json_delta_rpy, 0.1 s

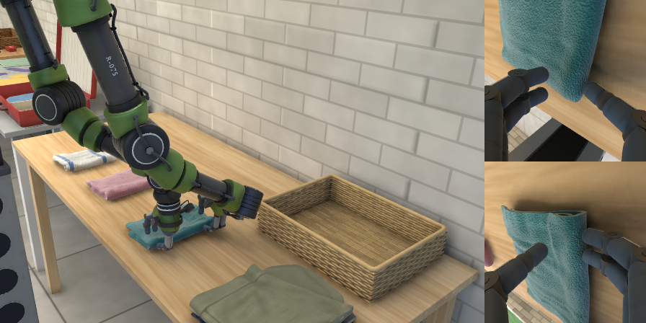R 447 -94 44, 1 59 -81, -1 -81 -59, 34, tips 0 -26 146, 12 25 147, -12 25 147. L 279 -91 43, 0 59 -81, -1 -81 -59, 34, tips 0 27 146, 12 -25 147, -12 -25 147. Base. Camera -262 -1109 777, 59 70 -41, 77 -63 2

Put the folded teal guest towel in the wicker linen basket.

{"right": {"position": {"x": -0.9, "y": -4.0, "z": 4.8}, "rotation": {"roll": -1.1, "pitch": 0.2, "yaw": 0.0}, "grip": 0.26}, "left": {"position": {"x": -0.2, "y": -3.7, "z": 4.5}, "rotation": {"roll": -0.9, "pitch": -0.2, "yaw": 0.0}, "grip": 0.26}}
